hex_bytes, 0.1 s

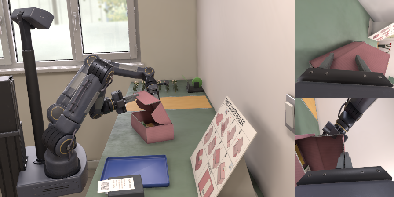R -80 417 1694, 93 -20 31, -19 -98 -6, 2. L 34 497 1724, 22 71 -67, -4 -68 -73, 70. Base. Camera 602, -1 25 97, 100 5 0

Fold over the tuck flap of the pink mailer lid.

7FF7D280172B8037FCC168008008008008008005DC800800800
